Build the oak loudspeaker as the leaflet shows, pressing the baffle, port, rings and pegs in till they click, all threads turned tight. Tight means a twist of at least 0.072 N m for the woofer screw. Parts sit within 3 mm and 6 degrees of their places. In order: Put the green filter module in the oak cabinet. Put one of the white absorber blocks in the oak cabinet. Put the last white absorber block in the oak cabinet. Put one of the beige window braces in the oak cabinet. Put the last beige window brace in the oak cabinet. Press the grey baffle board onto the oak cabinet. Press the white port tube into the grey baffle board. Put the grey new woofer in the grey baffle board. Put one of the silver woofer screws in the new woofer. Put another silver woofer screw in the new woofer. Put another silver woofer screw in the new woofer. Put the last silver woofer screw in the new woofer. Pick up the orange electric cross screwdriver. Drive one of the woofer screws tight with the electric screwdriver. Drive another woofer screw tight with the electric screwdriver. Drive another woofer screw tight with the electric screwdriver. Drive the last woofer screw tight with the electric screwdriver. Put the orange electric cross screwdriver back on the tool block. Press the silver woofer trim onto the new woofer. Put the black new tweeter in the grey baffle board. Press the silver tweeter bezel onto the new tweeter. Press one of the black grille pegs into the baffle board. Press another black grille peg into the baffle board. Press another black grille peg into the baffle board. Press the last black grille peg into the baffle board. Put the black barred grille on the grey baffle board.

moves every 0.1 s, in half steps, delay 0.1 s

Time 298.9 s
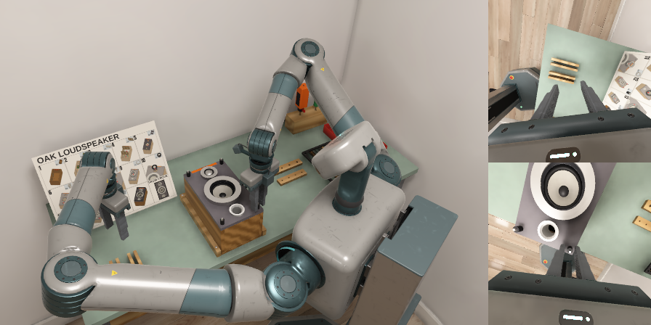C541 R516753486500600500570500571024e553657557 L411743451500600501420500559056e421675366

R502450501
R502466500
L502498501
hold
hold
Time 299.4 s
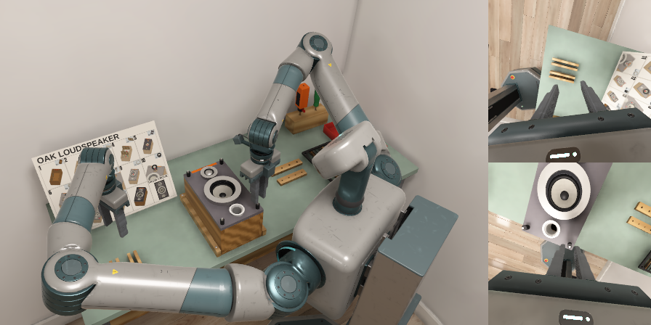C541 R516744487499600500570500571024e557651556 L411741451500600500420500560056e421674366

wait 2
B500500499
B500500494
B500501484
B500503472
L504498501498500500500 B500504461
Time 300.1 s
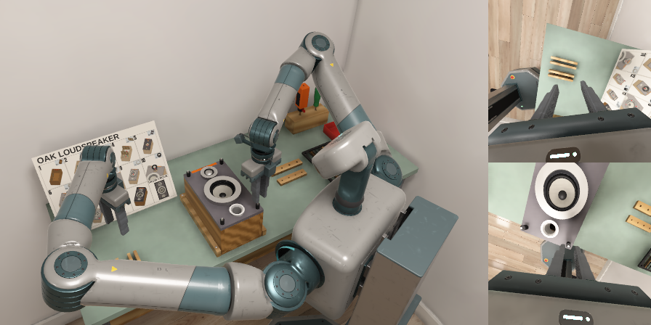C541 R517744487500600500571500570024e560651556 L412741455500600501421500561056e420674370

B501504452
B501504443
B501505435
B501505429
B501506426
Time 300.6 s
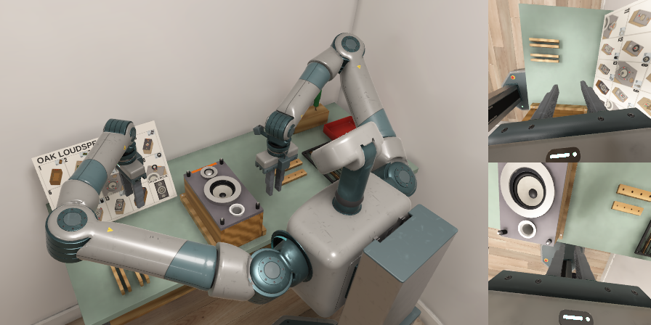C541 R529744495500600500582500557024e586651555 L419741480500600500432500574056e412674399

B501506423
B501506422
B501506423
B501506427
B501505431
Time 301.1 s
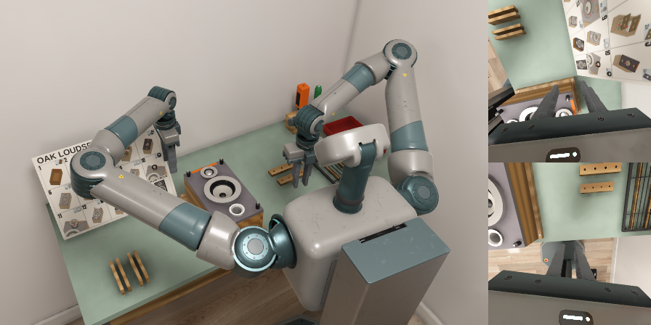C541 R553744503500600500596500528024e623651544 L445741524500600500459500591056e412674445

B500504437
B500504445
B501504454
B501503464
B500502476
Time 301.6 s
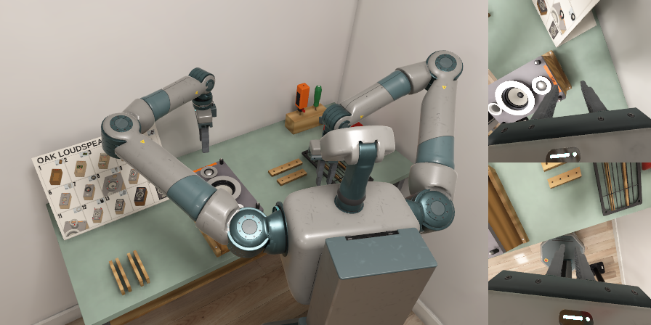C541 R572744504499600500600500506024e649651529 L471741548500600500480500598056e421674479

B500501487
hold
hold
hold
hold
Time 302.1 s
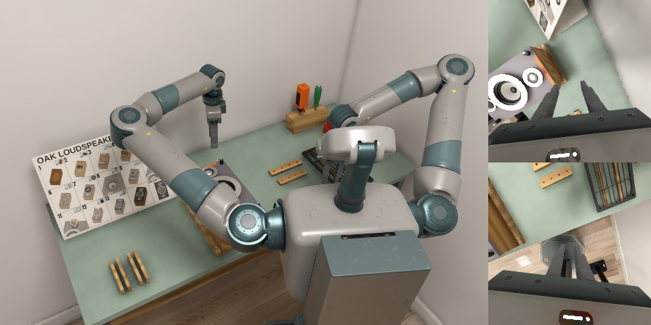C541 R576744504500600500600500501024e654651525 L477741553500600500485500599056e424674486

hold
R526500506 L527496502500506500504
R553500514 L555494505500514500511
R589502526 L592494513500524500500
R613502534 L615496517500530500505
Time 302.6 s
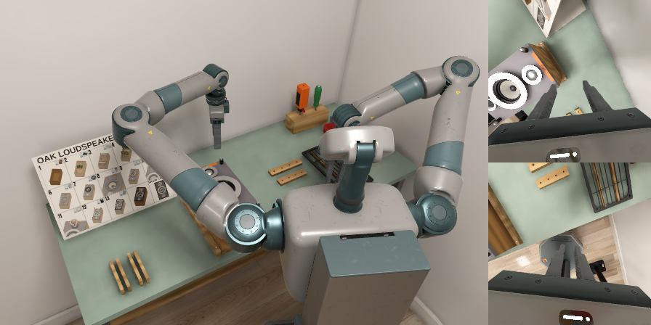C541 R580744506500600500600500501024e658652524 L481741554500600500490500599067e426674488

R624504537e643544444 L630504520500534500500e576490574
R627504539 L632512519500536500504e582494575
R627502539 L630524518500536500500e586500574
R627502539 L627532516502536500504
R627502539 L626538519502534500500
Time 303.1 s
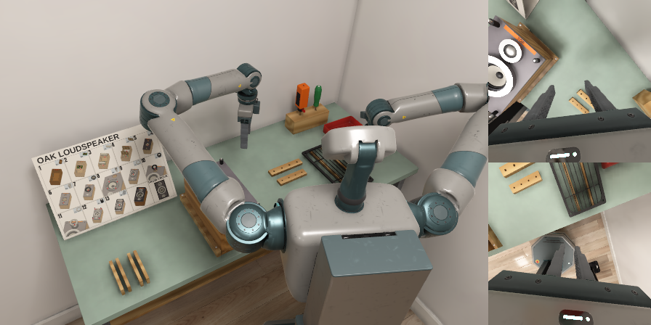C541 R607745514499600500600501501024e688662512 L509743558499600499515501599080e441672503

R627504539 L626540519502534500504
R629504538 L624542519500534498500
R629504538e581556412 L624544517500534498504
R627502539 L624542517500534498500
R625502539 L624542517502534500503e611524549
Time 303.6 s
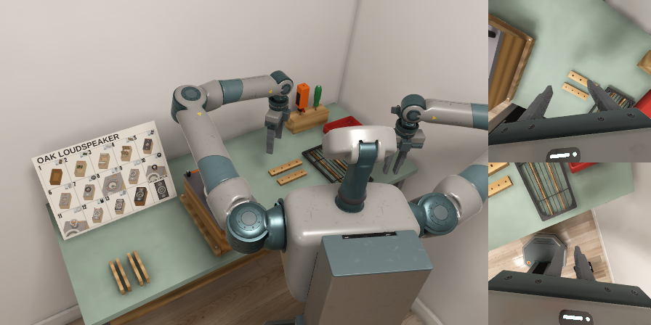C541 R635746523499600500600501501024e712676492 L536752563499600499540501592088e462676517

R618502537 L624542517502534500500
R609500535 L622544518502534500504
R587500528 L622542518501534498500
R562498520 L622542518501534498504
R536498512 L622542518501536498500
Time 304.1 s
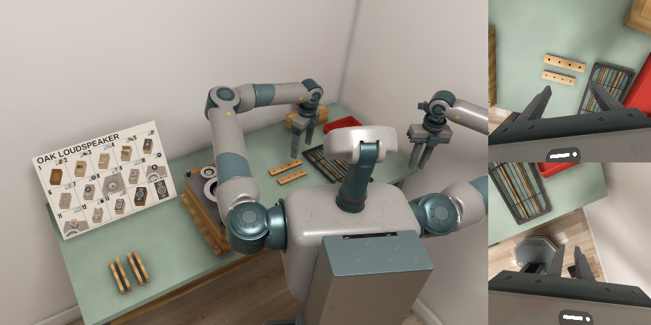C541 R657747530499600500600501501024e723686476 L560761566499600499560501580095e486683526

L622544518502536500504
L622542518502534500500
L622542518502534500500
L611538516502530500500
L594534514502526500500
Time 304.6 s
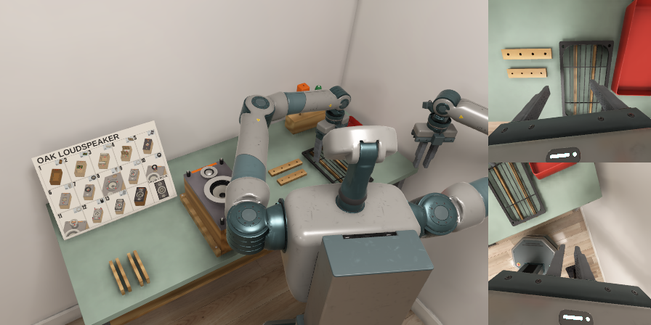C541 R662747532500600500600500501024e724688474 L589772571500600499580501560103e513692530

L562530510502518500500
L534528504502510500503
hold
L502508500
L500500498
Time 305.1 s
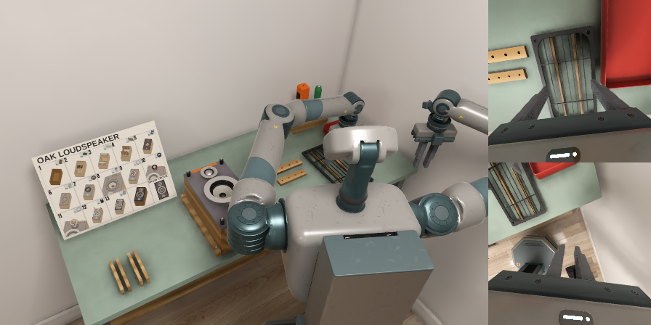C541 R662747532500600500600500501024e724688474 L600778573499600499586501551106e529699528

hold
hold
hold
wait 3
R495496497
R493496498 L495498497
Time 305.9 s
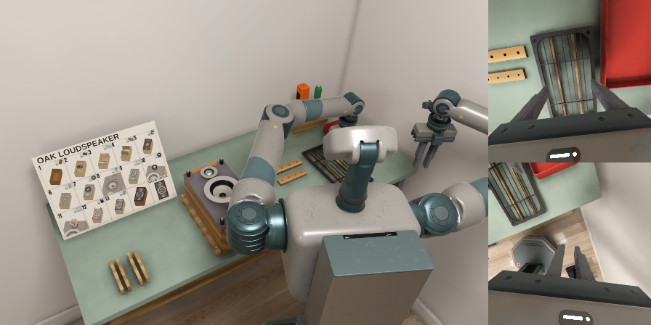C541 R662747532500600500600500501024e724688474 L601778573499600500586500551106e529699528

hold
hold
hold
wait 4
L497510497
L497524495
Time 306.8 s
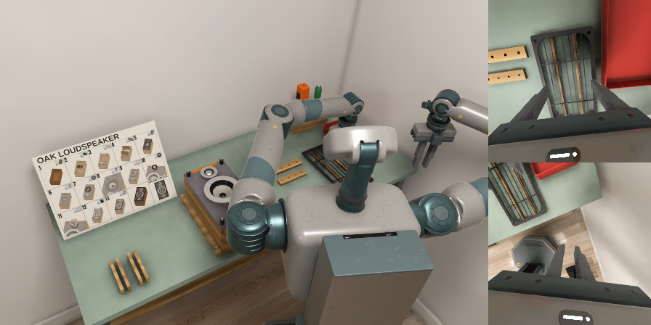C541 R661747532500600500600500501024e724687475 L600778573500600500586500551106e528699528

L497536495
L497538495
L499532494
L499524496
L499514496
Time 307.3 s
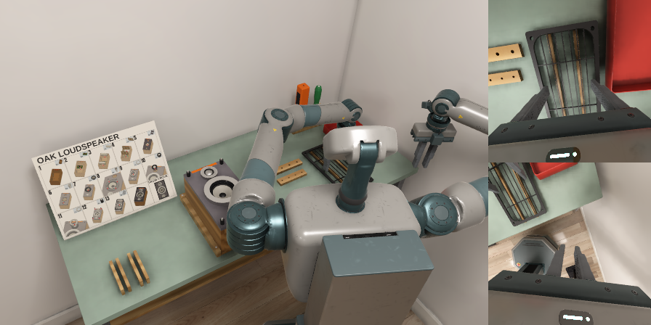C541 R661747532500600500600500501024e724687475 L600785572499600500586501551106e528703528

hold
hold
hold
L498498499500500500497
hold
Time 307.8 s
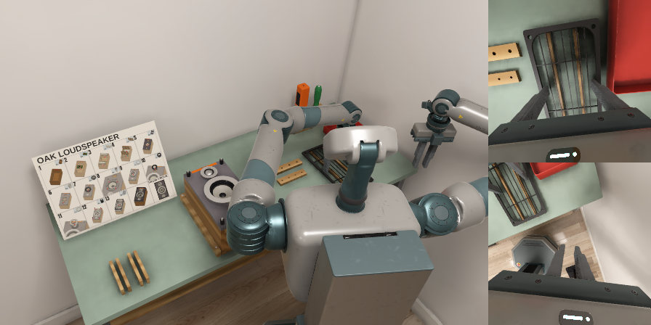C541 R661747532500600500600500501024e724687475 L600787572500600500586500551105e529704528

L497498497500500498497
hold
L497498497500500500497
hold
L500496498500500500497
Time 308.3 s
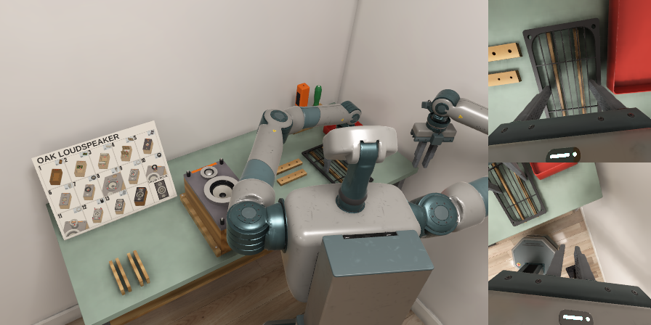C541 R661747532500600500600500501024e724687475 L600787572500600500586500551098e528704528

hold
hold
hold
L497476497
L497450497
L492420494
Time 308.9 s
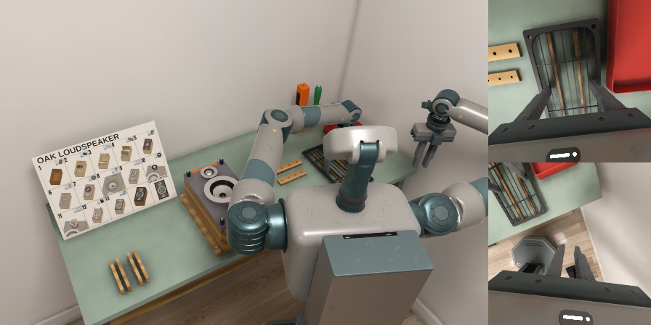C541 R661747532500600500600500501024e724687475 L600785572500600499586500551098e528704528

L483404488
L454406472e441430504
L425418455e407434506
L399432440500500500500e377440503
L389442433
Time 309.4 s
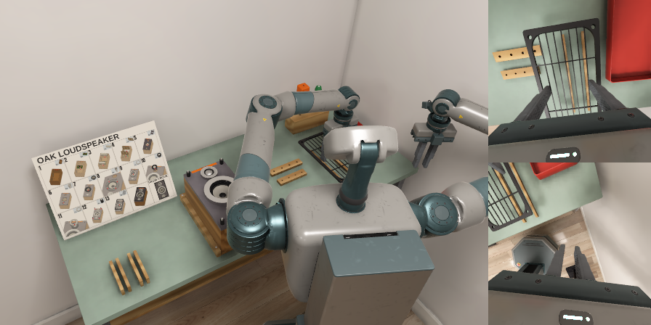C541 R661747532499600500600501501024e724687475 L594769568500600500586500551098e518691529

L386446431
L388448431
L388448431
L386448429
L386448429e384462465
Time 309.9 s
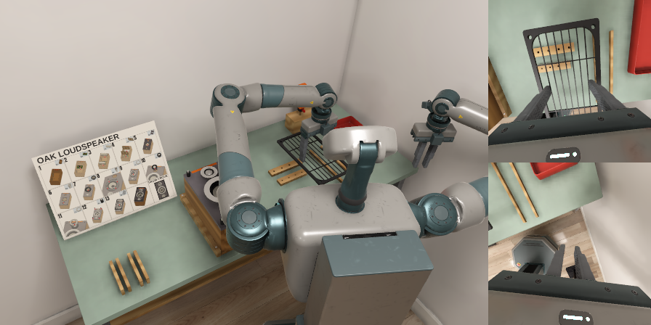C541 R661747532499600500600501501024e724688475 L568756553500600501586499551098e490680527

L384448430e387462458
L386448431
L386448431
L386452431
L384454430
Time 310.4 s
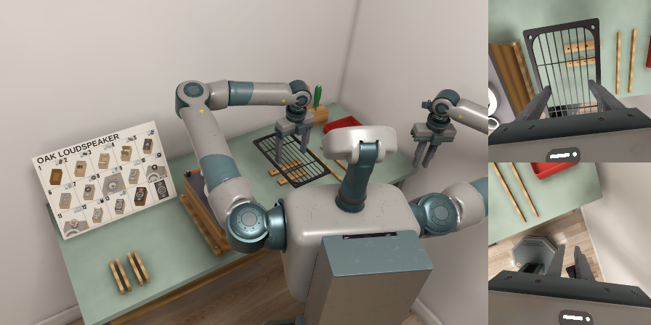C541 R661747532499600500600501501024e724688475 L544745539500600501586499551098e464672517

L382464428e389486426
L381472426e390492420
L379484427e388504414
L379492427e391514409
L379498427e394522402
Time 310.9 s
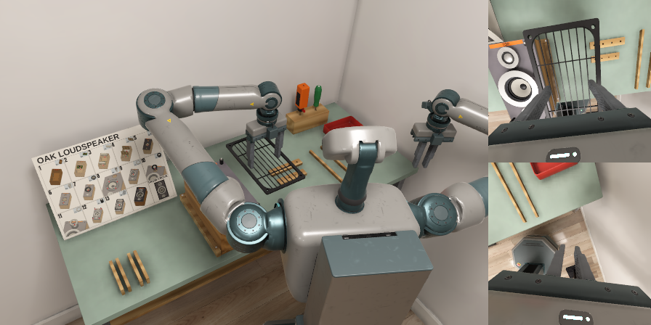C541 R661747532499600500600501501024e724688475 L519739524500600501586499551098e440670501

L379500425e398524393
L379500425
L382504428
L398516438
L422530451
